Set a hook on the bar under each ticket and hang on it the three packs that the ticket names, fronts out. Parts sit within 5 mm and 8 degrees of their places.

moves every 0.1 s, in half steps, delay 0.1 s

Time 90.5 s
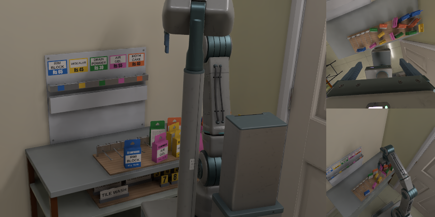C520 R520591658500600500596500529110e542568580

hold
B502500505
B506500519
B512500538
R496500500 B517501555
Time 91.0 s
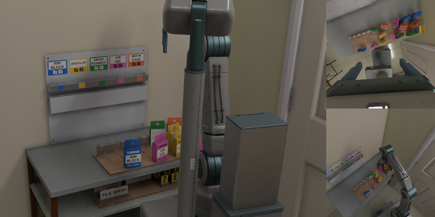C520 R517591659500600500595500532110e541568581

B521501566
B522501569
B521501565
B518501556
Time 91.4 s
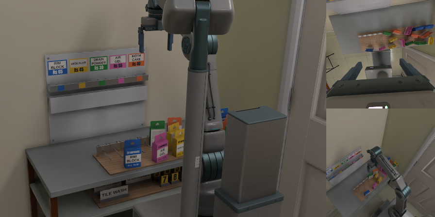C520 R492591658500600500587500549110e531568586

B514501542
B508500523
R502500500
R504500500
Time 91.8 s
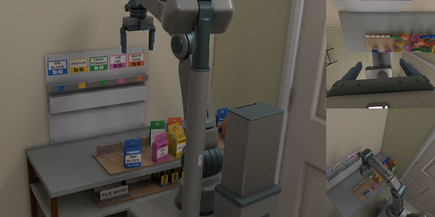C520 R478591655500600500581500558110e523568588

hold
hold
hold
hold
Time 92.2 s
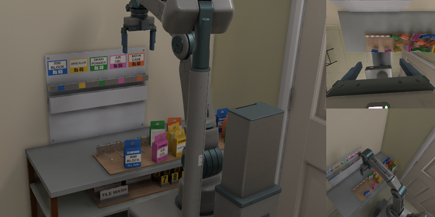C520 R479591656500600500582500558110e524568588

hold
R500496500
R500486500e500486500
R500472500e500470500
R500458500e500458500
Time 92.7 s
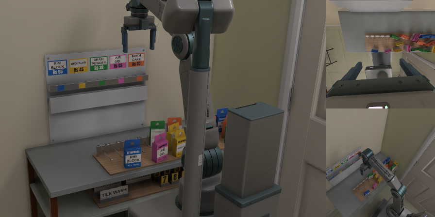C520 R479590656500600500582500558110e524567589

R500448500e498458504
R500448500e498458504
R500454500e498458502
R502458500e500458500
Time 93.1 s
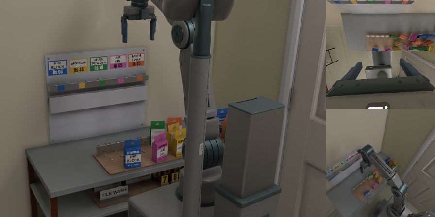C520 R479580656500600500582500558110e523559589

R500460500e500458500
R500458500e500458500
R500460500e500458498
R500458500e500458500
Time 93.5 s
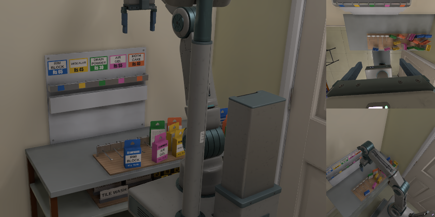C520 R479571656500600500582500558110e523550589

R500458500e500458500
R500462500e502456498
R500474500e503458494
Re503474494
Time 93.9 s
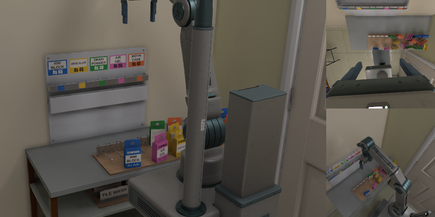C520 R479563656500600500582500558110e523541589

hold
R500500500
hold
hold
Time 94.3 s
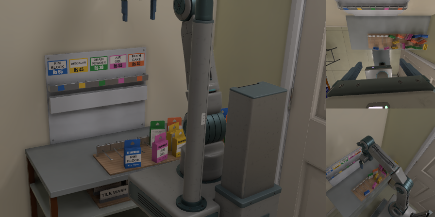C520 R479562656500600500582500558110e524538588

R498514500500500500460
R492534499502500502460
R482566498502502502460
R474592497504502502460
